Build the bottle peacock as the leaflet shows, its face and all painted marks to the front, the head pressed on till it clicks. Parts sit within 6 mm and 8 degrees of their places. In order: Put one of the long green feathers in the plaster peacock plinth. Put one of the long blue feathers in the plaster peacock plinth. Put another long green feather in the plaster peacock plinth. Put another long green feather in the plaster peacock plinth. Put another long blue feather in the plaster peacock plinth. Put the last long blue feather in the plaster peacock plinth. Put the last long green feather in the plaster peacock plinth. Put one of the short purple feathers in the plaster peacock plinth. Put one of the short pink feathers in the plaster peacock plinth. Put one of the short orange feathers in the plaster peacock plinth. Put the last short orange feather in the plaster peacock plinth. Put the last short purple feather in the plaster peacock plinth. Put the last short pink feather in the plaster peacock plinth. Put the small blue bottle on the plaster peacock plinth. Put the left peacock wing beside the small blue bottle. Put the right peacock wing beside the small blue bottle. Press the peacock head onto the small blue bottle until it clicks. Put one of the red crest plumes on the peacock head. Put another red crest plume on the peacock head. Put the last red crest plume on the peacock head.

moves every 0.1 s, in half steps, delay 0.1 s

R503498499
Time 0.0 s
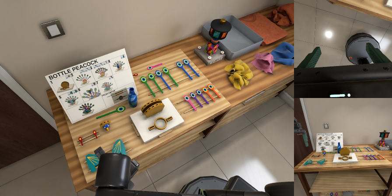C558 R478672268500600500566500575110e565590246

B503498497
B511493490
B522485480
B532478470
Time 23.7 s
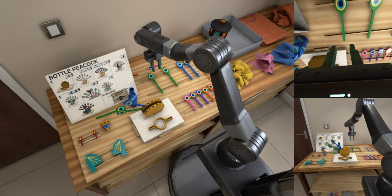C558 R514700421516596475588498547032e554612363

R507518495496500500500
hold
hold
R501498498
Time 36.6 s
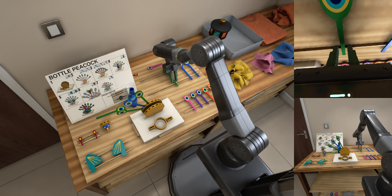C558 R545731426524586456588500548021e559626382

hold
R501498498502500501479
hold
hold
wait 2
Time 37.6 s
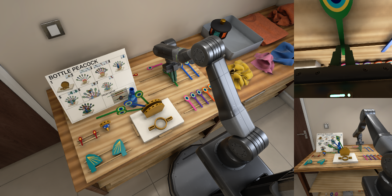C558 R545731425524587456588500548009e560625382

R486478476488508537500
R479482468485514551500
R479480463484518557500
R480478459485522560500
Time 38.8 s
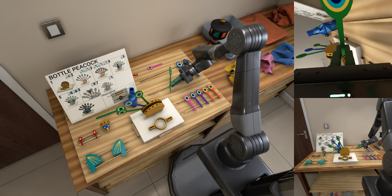C558 R535714404416541463543590504009e590608379

R497470464509556533500
R500472463513556526500
R500476463517556514500
R496482461522554501500
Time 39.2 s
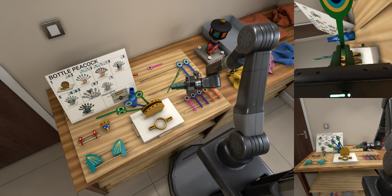C558 R535708396402518504518598498009e597605376

R495486460526548490500
R490492460531538481500
R485500462533530473500
R484504468530520471500
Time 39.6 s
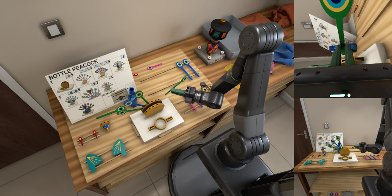C558 R534705389410518539522597508009e593601371

R485508478524512474500
R489508487514506483500
hold
hold
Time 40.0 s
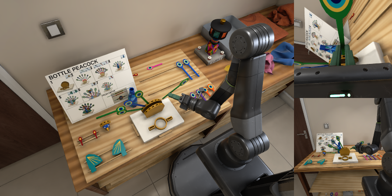C558 R530707383421525555544587523009e584600367

hold
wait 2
R500498500
hold
hold
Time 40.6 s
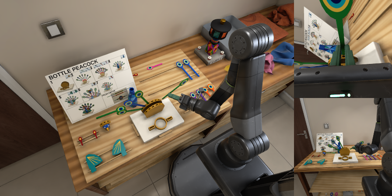C558 R530707383421526555544587523009e584600366

R495502497502500501500
R490506494
R487510490
R484512489
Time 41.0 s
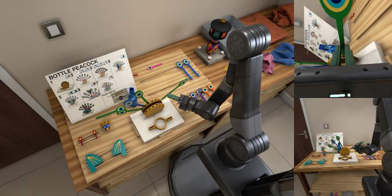C558 R528708382421525556544587524009e582602368

R482514488
R481512489
R485508489
R490506492
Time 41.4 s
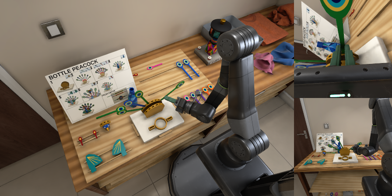C558 R525710380421525556544587524009e575605370

R496502495
R497502496501498498500
hold
hold
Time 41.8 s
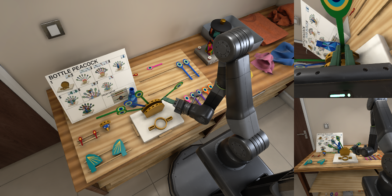C558 R523711379421525556544586524009e573607370

R501500498500500500500
hold
hold
hold
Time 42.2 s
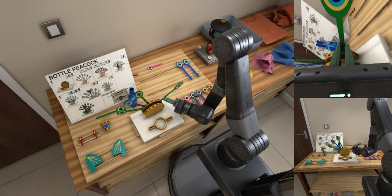C558 R523711379421524556544586524009e573607370

R501498498500500500500
hold
hold
hold
R501500498500500500514
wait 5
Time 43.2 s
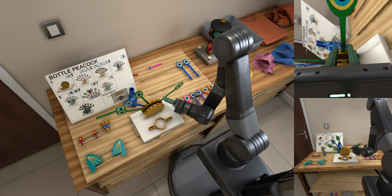C558 R523711379421524556544586524023e573607370

R504496497
R513488489498496503500
R522472480497492510500
R529436482498486520500
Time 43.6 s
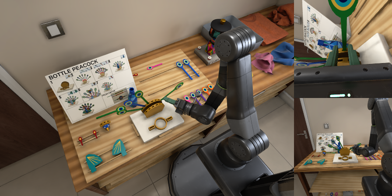C558 R525710378419524554542588524023e575606370

R531406485498476529500
R532398495505468528500
R535404508512464520500
R535416520516458511500
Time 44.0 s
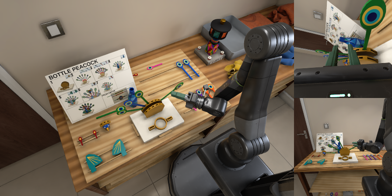C558 R532690376407507537519593532023e593594360

R535432528519454499509
R535450540519452486500
R534466549516450475500
R536484559512450463500
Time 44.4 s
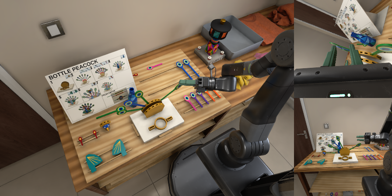C558 R540677383400508504509587549032e604586343

R535498568509454455500
R535510577504460447500
R535522581497466443500
R533532585495472440500
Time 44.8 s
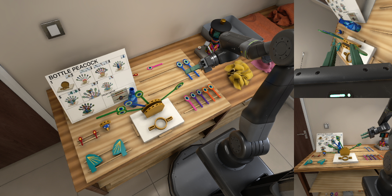C558 R549677399414543473522579557032e604586345

R531540588493478439500
R527546591492484436500
R524550592490490435500
R523554591491496433500
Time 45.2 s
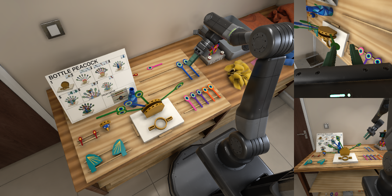C558 R557685420448575459549566558032e597594360

R521558590493500434500
R516560587495504435500
R511560582498506435500
R508558571499508436500
